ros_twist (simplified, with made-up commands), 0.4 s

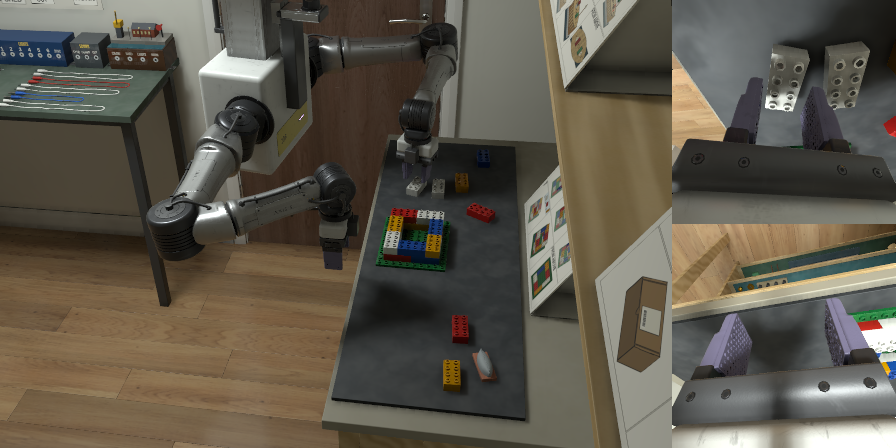R 360 -422 105, 0 0 -100, -16 99 0, 70. L 426 13 58, 0 0 -100, 99 -14 0, 38. Base. Camera 829 -1657 1119, -29 76 -58, 94 33 -3

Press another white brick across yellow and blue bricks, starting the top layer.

right_twist: {linear: {x: 0.000, y: 0.000, z: 0.000}, angular: {x: 0.00, y: 0.00, z: 0.00}}
right_gripper: {position: 0.070}
left_twist: {linear: {x: 0.001, y: 0.000, z: -0.048}, angular: {x: 0.00, y: 0.00, z: 0.00}}
left_gripper: {position: 0.038}
cmd_vel: {linear: {x: 0.000, y: 0.000}, angular: {z: 0.000}}
